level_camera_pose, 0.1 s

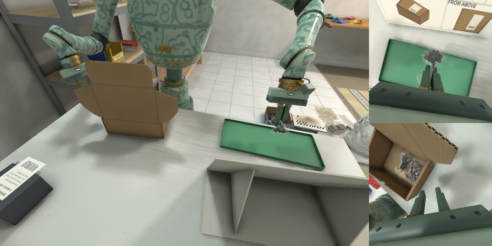R -361 366 573, 31 93 -21, -79 13 -60, 26. L 338 383 437, -5 93 -37, -97 4 24, 4. Base. Camera 1297, 1 66 75, 100 -1 0
R410592393531593479421513440026 L584596359495593463403504524004 B500500500

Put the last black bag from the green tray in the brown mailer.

L573592363495592461403504523000
